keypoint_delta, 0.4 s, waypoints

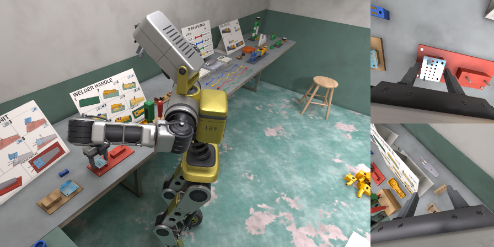R -249 549 1444, -47 86 -20, -39 0 92, 70. L -357 847 811, -1 100 0, 60 0 80, 60. Base. Camera 883, 3 59 80, 100 -6 0

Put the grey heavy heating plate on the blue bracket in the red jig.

R500500500 L500482499498499497503499504 B500500500
